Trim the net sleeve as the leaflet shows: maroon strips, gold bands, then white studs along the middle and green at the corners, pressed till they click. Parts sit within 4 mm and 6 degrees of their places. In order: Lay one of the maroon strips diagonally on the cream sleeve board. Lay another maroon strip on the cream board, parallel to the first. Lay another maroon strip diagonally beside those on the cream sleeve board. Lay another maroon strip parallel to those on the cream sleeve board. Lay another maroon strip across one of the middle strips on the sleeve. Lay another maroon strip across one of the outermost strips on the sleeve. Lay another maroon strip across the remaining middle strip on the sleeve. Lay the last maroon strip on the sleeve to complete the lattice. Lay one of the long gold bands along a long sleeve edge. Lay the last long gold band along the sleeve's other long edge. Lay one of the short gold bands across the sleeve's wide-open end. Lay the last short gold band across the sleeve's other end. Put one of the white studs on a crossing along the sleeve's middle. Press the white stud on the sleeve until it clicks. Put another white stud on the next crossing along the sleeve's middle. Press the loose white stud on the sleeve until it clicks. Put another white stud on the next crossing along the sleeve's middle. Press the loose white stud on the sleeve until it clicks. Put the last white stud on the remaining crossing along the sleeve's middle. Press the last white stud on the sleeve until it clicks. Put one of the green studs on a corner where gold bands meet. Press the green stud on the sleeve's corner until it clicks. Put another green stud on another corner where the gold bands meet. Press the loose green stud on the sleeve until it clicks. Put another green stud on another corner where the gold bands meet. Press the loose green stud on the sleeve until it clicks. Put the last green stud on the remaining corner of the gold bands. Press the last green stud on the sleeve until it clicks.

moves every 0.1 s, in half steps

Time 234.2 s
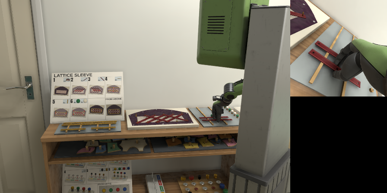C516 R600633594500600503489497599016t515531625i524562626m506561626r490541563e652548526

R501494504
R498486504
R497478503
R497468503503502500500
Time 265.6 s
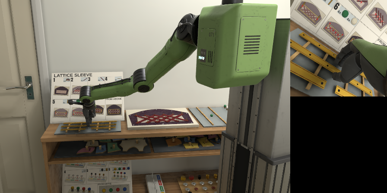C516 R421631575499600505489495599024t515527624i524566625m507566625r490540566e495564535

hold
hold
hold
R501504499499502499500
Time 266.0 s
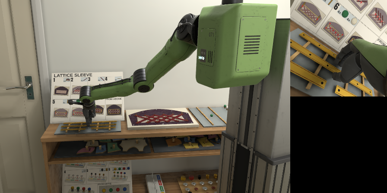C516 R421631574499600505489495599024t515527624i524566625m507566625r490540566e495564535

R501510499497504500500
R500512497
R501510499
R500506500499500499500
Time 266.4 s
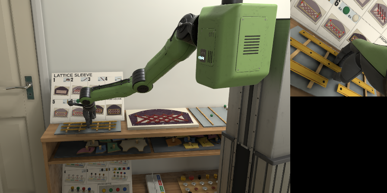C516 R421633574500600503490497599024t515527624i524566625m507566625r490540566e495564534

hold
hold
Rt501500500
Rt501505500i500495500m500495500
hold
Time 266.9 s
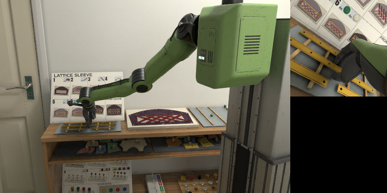C516 R421633574500600503490497599023t514527624i524565626m507565625r490540566e494563534

Ri500494500m500495500
Rt500504500i500494500m500495500
Rt501500500i500496500m500497500
Rt501503499i499499499m500499499r500500499
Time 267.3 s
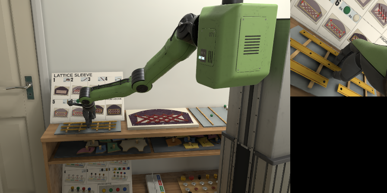C516 R421633574500600503490497599015t514530625i525560626m507560626r490540566e494563534

Rr500500498
hold
Rr500500498
hold
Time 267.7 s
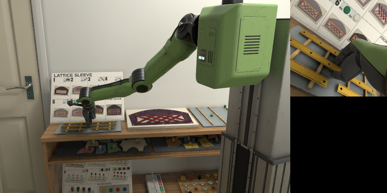C516 R421633574500600503490497599016t515530624i524561625m507561625r490540563e494563534

hold
R501498501
R501492501503500500500
R500484500
R501478499504500502500
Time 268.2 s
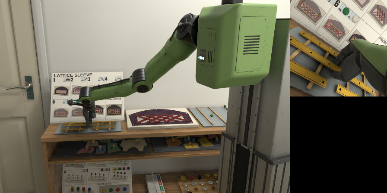C516 R421631574500600504490496599016t515530624i524561625m507561625r490540563e495564534

R502468496507498502500
R502460496508496501500
R499460493507492502500
R499468487508486503500
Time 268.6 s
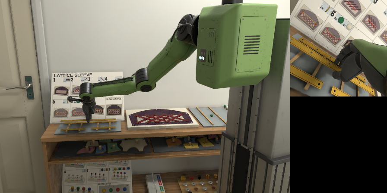C516 R421624574498600509488491599016t515530624i524561625m507561625r490540563e498564538

R509478468508478503500
R521486449507472502500
R538500429506470500500
R552512419501470499500
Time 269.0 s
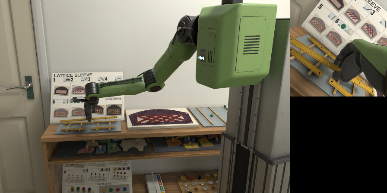C516 R425621564495599514470485594016t515530624i524561625m507561625r490540563e509566544

R560516414499470496500
R566510415496470496500t499503500r500500499
R570504416496472496500
R573498419496474496500
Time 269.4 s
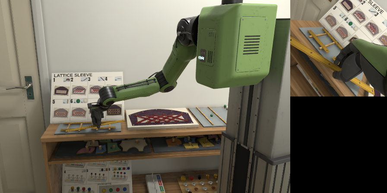C516 R439623547494599512450487586016t514530625i524561625m507561625r490540562e523567549

R575496422493476495500
R574496426492476494500
R565498440492482494500
R548498458493488495500
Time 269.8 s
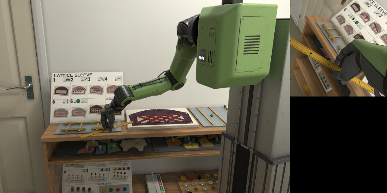C516 R455621533496600507437492577016t514530625i524561625m507561625r490540562e534566553

R524500476
R508502491499498499500
hold
hold
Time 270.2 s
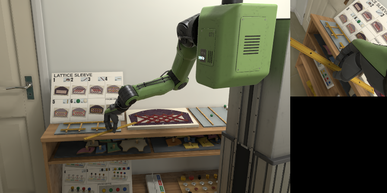C516 R458621530497600505435494575016t514530625i524561625m507561625r490540562e536566553

hold
B500500493
B500500481
B500500466
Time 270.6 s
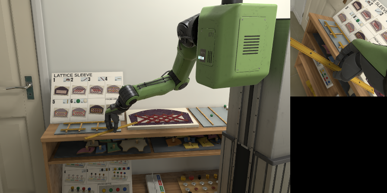C516 R459621532497600505436494577016t514530625i524561625m507561625r490540562e538566554

B500500453
R503500503 B500500441
Rt501503499 B500500433
B500500427
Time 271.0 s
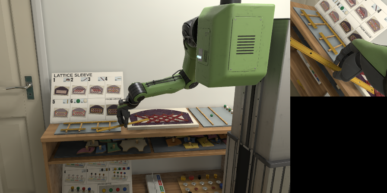C516 R473621550498600506449494586016t514530625i524561625m507561625r490540562e554566559

B500500423
R501500499 B500500421
B500500423
B500500428
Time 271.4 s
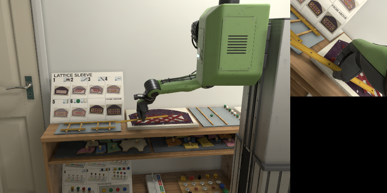C516 R496621570499600506470494595016t514530624i524561625m507561625r490540562e577565560

B500500436
B500500445
B500500456
R497498500 B500500469
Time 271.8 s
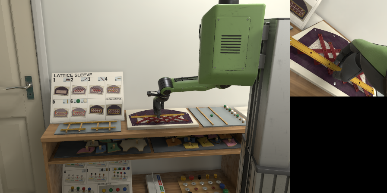C516 R516621581500600506486494599016t514530624i524561625m507561625r490540562e594565558

B500500483
R496500498
hold
hold
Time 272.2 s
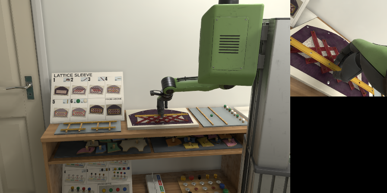C516 R519621583500600506489494599016t514530624i524561625m507561625r490540562e597566557

hold
hold
R503508500500502500500
R506518500497502500500
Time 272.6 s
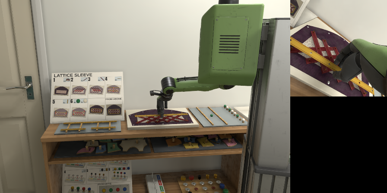C516 R519622583500600506489494599016t514530624i524561625m507561625r490540562e597566557

R507524499497502500500
R506522500497500500500
R503514500
hold
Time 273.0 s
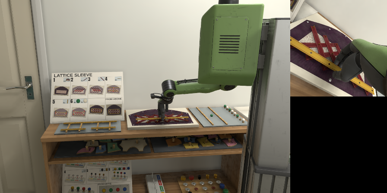C516 R521626583501600504490497599016t514530624i524561625m507561625r490540562e597567556

hold
hold
R500502500500502500500
R500504500
R500508500
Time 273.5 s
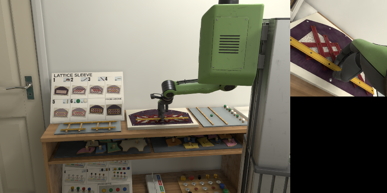C516 R521627583501600503491497600016t514530624i524561625m507561625r490540562e597568555

R500508500499500499500
R500510500
R500508500
hold
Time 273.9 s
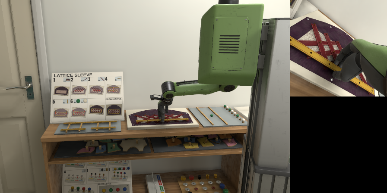C516 R521628583501600502491498600016t514530624i524561625m507561625r490540562e597569555

R499502499500500500500
R499500499
hold
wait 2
R500500500t500501500i500499500
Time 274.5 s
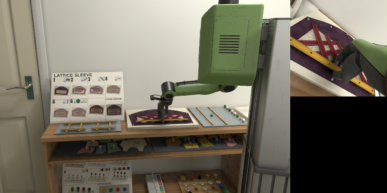C516 R520629583501600502491498600016t514530624i524561625m507561625r490540562e596569554

Rt501500500i500499500m500499500
Rt500498500i500502500m500502500
Rt500497500i500503500m500503500
Rt500497500i500504500m500504500
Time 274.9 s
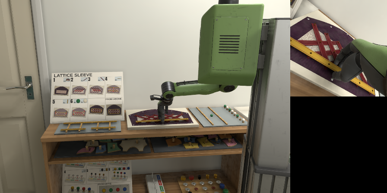C516 R520629583501600502491498600019t515529625i524562625m507562625r490540562e596569554

Rt500498500i500504500m500504500r500500501
Rr500500502
Rr500500503
R500498500t500501500
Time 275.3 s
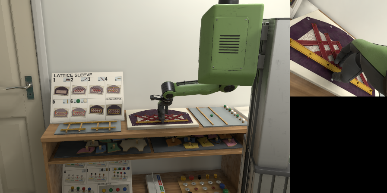C516 R520629583501600502491498600025t515527624i524566625m507566625r490540564e596569554

R500494500r500500502
R500488500501500501500
R500482500503500500500
R497478500503502500500
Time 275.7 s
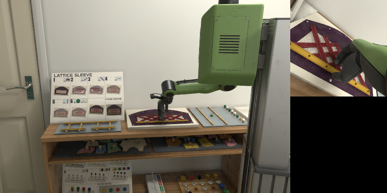C516 R520626583501600504491496600024t515528625i524566625m507566625r490540566e597568556

R493474501504502502500
R484472506505500503500
R474470515505498506500
R464474529505500506500
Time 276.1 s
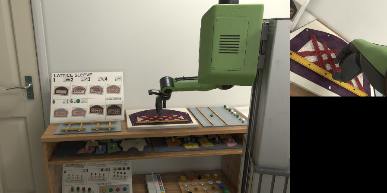C516 R516620586498600507491493599024t515528625i524566625m507566625r490540566e595566558

R462480547507506505500
R469492565507512499500
R484506578506516495500
R497514575505518493500
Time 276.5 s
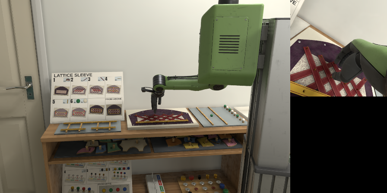C516 R511620600500599511500489599024t515528625i524566625m507566625r490540566e586568560

R502512560503514495500
R505508539502510496500
R505502517
hold
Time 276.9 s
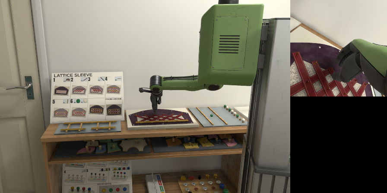C516 R511621606503599512506488599024t515528625i524566625m507566625r490540566e582568561

hold
hold
hold
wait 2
B500500503
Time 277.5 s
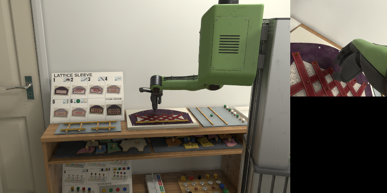C516 R512621606503599512506488599024t515528625i524566625m507566625r490540566e582568561

B500500513
B500500528
B500500544
B500500557
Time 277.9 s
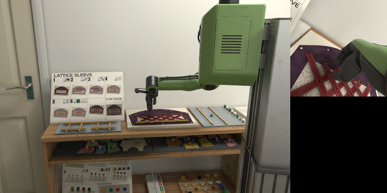C516 R501621602502599512499488599024t515528625i524566625m507566625r490540566e575568561

R497498497 B500500566
B500500572
B500500576
B500500576
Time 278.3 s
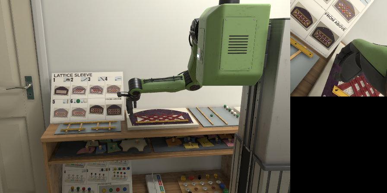C516 R474621584500599512479488597024t515528625i524566625m507566625r490540566e554568559

R499500499 B500500573
B500500566
R500500500 B500500557
R501500501 B500500544
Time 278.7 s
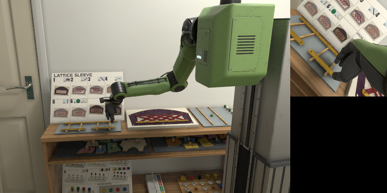C516 R451621562498599512460488591024t515528625i524566625m507566625r490540566e534568553

B500500530
B500500515
R503500503
hold
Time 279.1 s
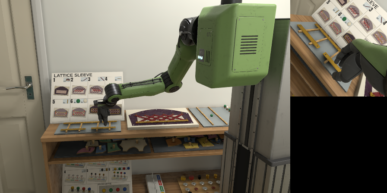C516 R445621555497599512455488588024t515528625i524566625m507566625r490540566e529568551

hold
hold
hold
R482494516501504501500
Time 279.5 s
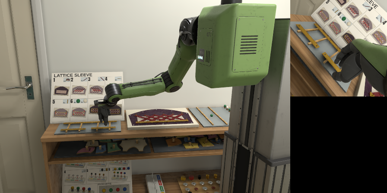C516 R445621555497599512455487589024t515528625i524566625m507566625r490540566e529568551

R462490536501510501500
R443482556503518503500
R434476567501522501500
R433468575501524501500
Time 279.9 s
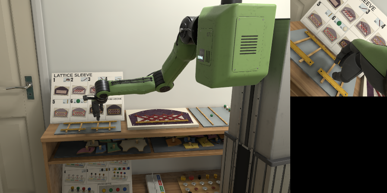C516 R433617567497599514467486593024t515528625i524566625m507566625r490540566e519567549

R439464576499524501500
R447462576497526503500
R456462571494526502500
R468468555493520501500
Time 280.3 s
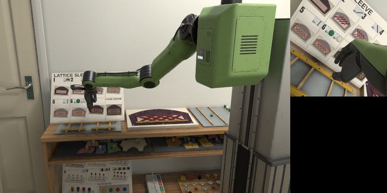C516 R422610582499599511485489598024t515528625i524566625m507566625r490540566e503561545

R481476536494514500500
R493486519
hold
hold
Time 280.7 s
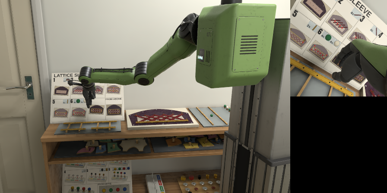C516 R420608585500600509489491599024t515528625i524566625m507566625r490540566e497557544

R501500499
hold
hold
R500500497
hold
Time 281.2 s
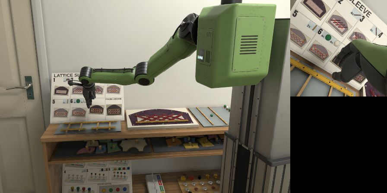C516 R420608585499600509489491599024t515528625i524566625m507566625r490540566e497558544

hold
R499500499
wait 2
R500504500
R500518500e500518500
R500534500500502500500e500536500
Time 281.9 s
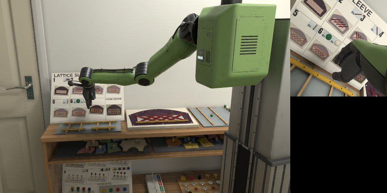C516 R420609585499600509489491599024t515528625i524566625m507566625r490540566e497559543

R499548499e500548500
R497548500e500546500
R499544499e500546500
R500530500e501534501
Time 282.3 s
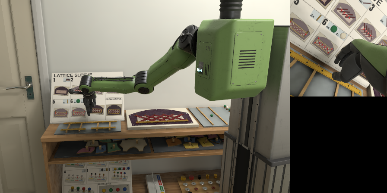C516 R420620585499600508490492599024t515528625i524566625m507566625r490540566e497569543

hold
hold
hold
R501502499
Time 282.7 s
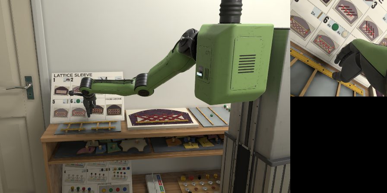C516 R420621585499600509490491599024t515528625i524566625m507566625r490540566e497571544

hold
R500506500
R501518501499500501500
R501532504497498500500
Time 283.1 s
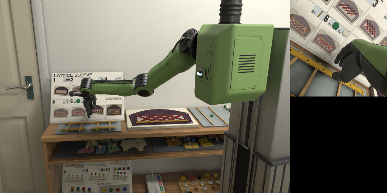C516 R420623585499600508490492599024t515528625i524566625m507566625r490540566e497571543

R503540503496498498500
R503540503494500500500
R503532503
R501524501497500500500
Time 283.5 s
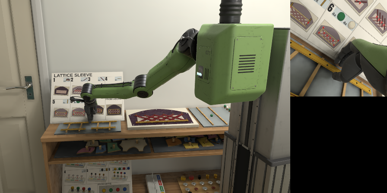C516 R421631586500600505489495599024t515528625i524566625m507566625r490540566e496572541

R500516500
R500510500499500501500
R500506500
Rt501500500
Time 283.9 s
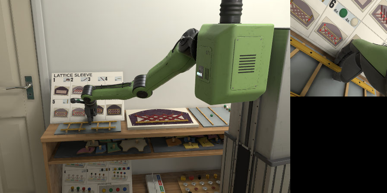C516 R420633586499600504489496599024t514528624i524566625m507566625r490540566e495572540

hold
Rt501501500i500499500m499499500
Rt501505500i500495500m499495500
hold
Ri500495500m500495500
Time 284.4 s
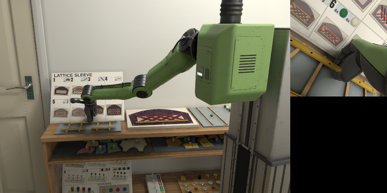C516 R420633585499600503489496599018t514529625i524563626m506563625r490540566e495572540

Rt501506500i500494500m500495500
Rt501501500m500495500
Rt502503499i500499499m500499499
Rt502504499r500500499
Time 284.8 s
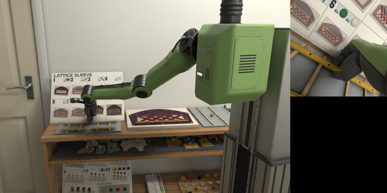C516 R420633586499600503489496599015t513529625i524559626m506560626r490540566e495572540

Rr500500498
Rt502505499r500500497
hold
hold
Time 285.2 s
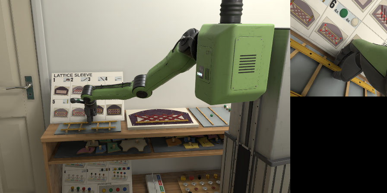C516 R420633585499600503489496599016t514530625i524561625m506561625r490540563e495572540

R504502502
R504496502501500499500
R501488501
R500478500503500500500
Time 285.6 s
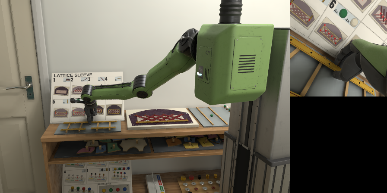C516 R420632586500600504489496599015t515531624i524561625m506561625r490540563e495572541

R499466496506498500500
R495460488507494502500
R486464475504488502500
R478472460503482503500
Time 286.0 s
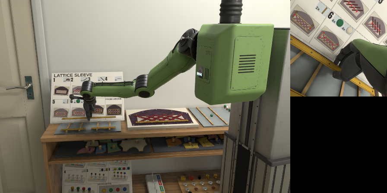C516 R419625583498600508485492599015t515531625i524561625m506561625r490540563e498572543

R474480438501474501500
R477486416500468500500t499503499i499498500
R486498403499464499500
R496508399497464497500
